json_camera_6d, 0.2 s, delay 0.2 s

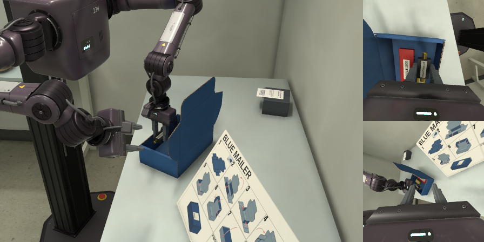R -114 43 985, 53 14 84, 8 97 -21, 45. L -75 53 1383, 0 83 55, -84 -30 45, 31. Base. Camera 1702, 0 -84 -55
{"right": {"position": [-0.114, 0.043, 0.985], "rotation": [0.845, -0.178, -0.504, 0.078, 0.974, -0.214], "gripper": 0.045}, "left": {"position": [-0.075, 0.053, 1.383], "rotation": [-0.539, 0.465, -0.703, -0.843, -0.298, 0.449], "gripper": 0.031}, "base": [0.000, 0.000, 0.000]}

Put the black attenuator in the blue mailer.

{"right": {"position": [-0.114, 0.043, 0.985], "rotation": [0.846, -0.178, -0.503, 0.077, 0.974, -0.214], "gripper": 0.045}, "left": {"position": [-0.075, 0.104, 1.417], "rotation": [-0.538, 0.463, -0.704, -0.843, -0.295, 0.450], "gripper": 0.000}, "base": [0.000, 0.000, 0.000]}
